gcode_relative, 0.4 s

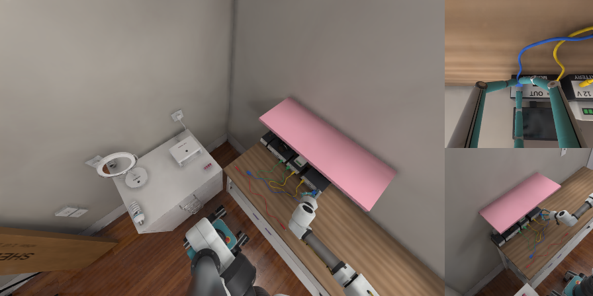R 669 -189 803, 76 -7 -64, 39 84 37, 17, tips 0 -10 200, 10 1 199, -21 12 200. Base. Camera 126 41 1760, 30 36 -88, 76 -65 0

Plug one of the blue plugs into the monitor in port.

G91 G1 X3.7 Y-0.3 Z2.7 A7.7 B-3.1 C-4.0 S2.4
